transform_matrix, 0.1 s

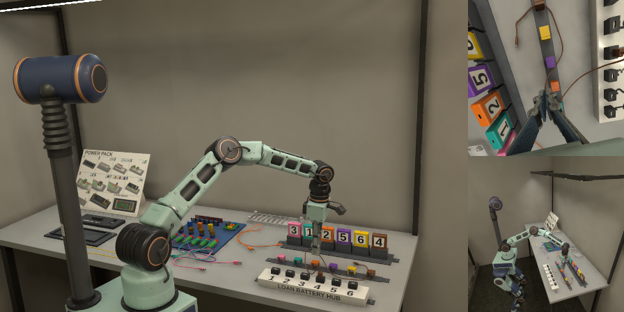R 642 -140 911, -1 7 -100, -96 -28 -1, 1. Base. Camera -633 -887 1644, 73 63 -26, 64 -77 -6
matrix: 0.280 -0.960 -0.013 0.642 -0.957 -0.280 0.075 -0.140 -0.075 -0.009 -0.997 0.911; gripper: 0.001
base: 0.000 0.000 0.000

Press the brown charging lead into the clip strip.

matrix: 0.512 -0.858 -0.036 0.612 -0.855 -0.514 0.070 -0.128 -0.078 -0.005 -0.997 0.918; gripper: 0.000
